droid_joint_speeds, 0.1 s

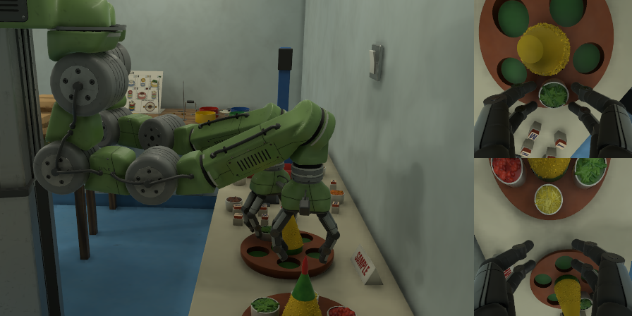R joints 17 -20 92 45 112 158 -65, 469 -320 84, 1 0 -100, -93 36 -1, 59, tips 18 -38 146, 18 38 146, -18 38 147, -18 -38 147. L joints -40 6 71 31 53 -138 102, 459 -119 46, 0 0 -100, -99 -17 0, 54, tips 19 36 146, 18 -34 146, -18 -34 146, -18 34 146. Torso joints 641. Base. Camera 155 -1112 514, 21 94 -28, 98 -22 1

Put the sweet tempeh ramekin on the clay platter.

[-0.15, 0.15, -0.15, -0.02, 0.01, -0.01, 0.11, 0.53, 0.000, 0.000, 0.000, 0.000, 0.000, 0.000, 0.000, 0.000, 0.000, 0.000, 0.000, 0.000, 0.15, 0.04, 0.65, -0.42, 0.44, -0.57, 0.13, 0.52, 0.000, 0.000, 0.000, 0.000, 0.000, 0.000, 0.000, 0.000, 0.000, 0.000, 0.000, 0.000, 0.000, 0.000, 0.000, 0.00]
